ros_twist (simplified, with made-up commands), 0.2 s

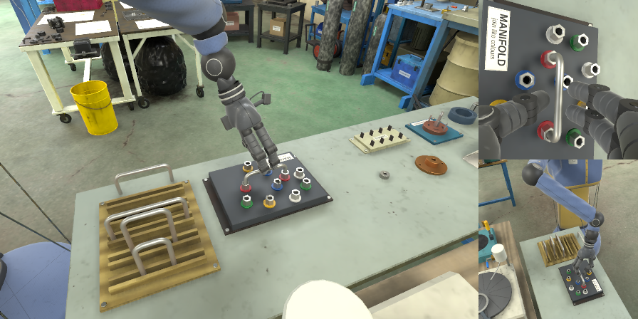R 929 -159 94, 35 -30 -89, 13 -92 37, 20, tips 0 -22 176, 15 21 178, -15 21 178. Camera 759 -699 562, 15 76 -63, 98 -20 -1

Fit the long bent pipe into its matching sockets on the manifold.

twist: {linear: {x: -0.067, y: 0.025, z: 0.037}, angular: {x: 0.06, y: 0.01, z: 0.02}}
gripper: {position: 0.020}
thumb: {thumb_x: 0.000, thumb_y: 0.000, thumb_z: 0.000}
index: {index_x: 0.000, index_y: 0.000, index_z: 0.000}
middle: {middle_x: 0.000, middle_y: 0.000, middle_z: 0.000}
